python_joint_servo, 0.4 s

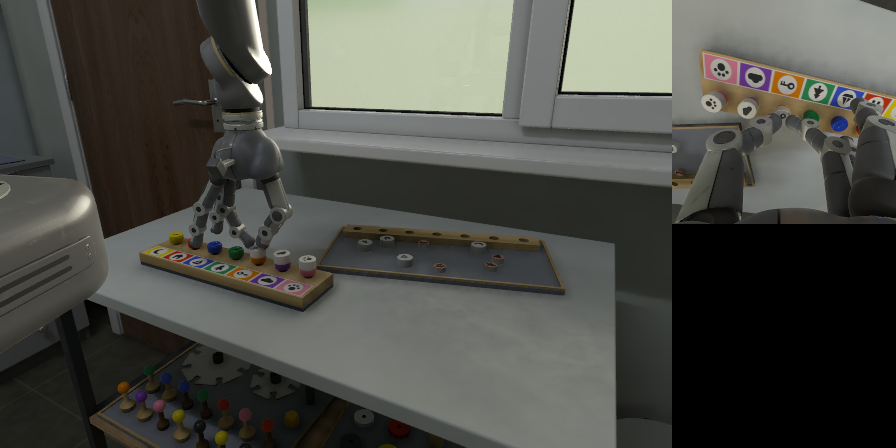R joints 23 33 22 121 -34 34 -77, 512 -31 75, 0 0 -100, 6 100 0, 4, tips 0 -15 175, 30 95 176, 0 12 178, -30 95 176. Torso joints 767. Base. Camera -116 -360 351, 90 27 -35, 28 -96 -2
arm.servo_j([0.408, 0.583, 0.390, 2.116, -0.597, 0.598, -1.345])
arm.gripper.move(0.004)
arm.move_thumb(0.000, -0.015, 0.175)
arm.move_index(0.030, 0.095, 0.176)
arm.move_middle(0.000, 0.012, 0.178)
arm.move_ring(-0.030, 0.095, 0.176)
torso.move(0.767)
base.move(0.000, 0.000, 0.000)

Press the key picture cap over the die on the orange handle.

arm.servo_j([0.421, 0.567, 0.404, 2.118, -0.587, 0.620, -1.366])
arm.gripper.move(0.000)
arm.move_thumb(0.000, 0.018, 0.156)
arm.move_index(0.030, 0.095, 0.177)
arm.move_middle(0.000, -0.036, 0.144)
